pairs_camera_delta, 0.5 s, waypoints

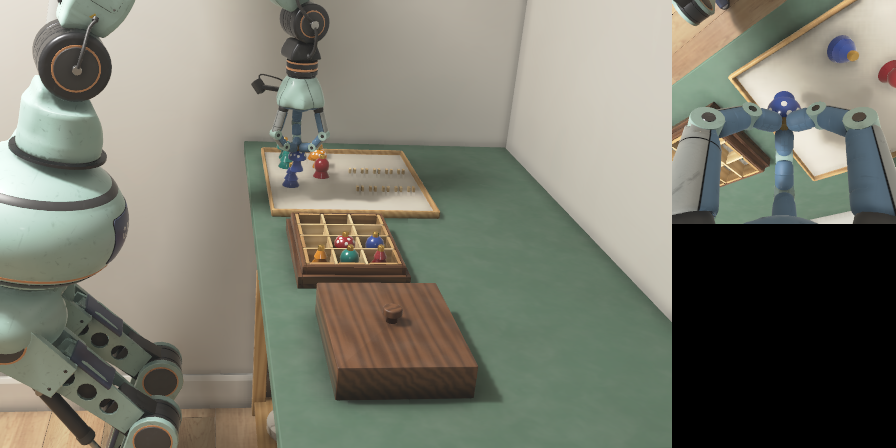R -74 -141 1762, -6 92 38, 79 -19 58, 6, tips 0 -11 132, 10 6 132, -9 5 132. Base. Camera 660, 7 -92 -38

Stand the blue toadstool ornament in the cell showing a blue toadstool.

position x=+34 y=+70 z=-175 rotation rx=-0.2 ry=+0.0 rz=+0.1 grip=-6 thumb thumb_x=+0 thumb_y=+6 thumb_z=-5 index index_x=-8 index_y=-4 index_z=-7 middle middle_x=+8 middle_y=-5 middle_z=-6 | base forward=+0 left=+0 turn_left=+0.0
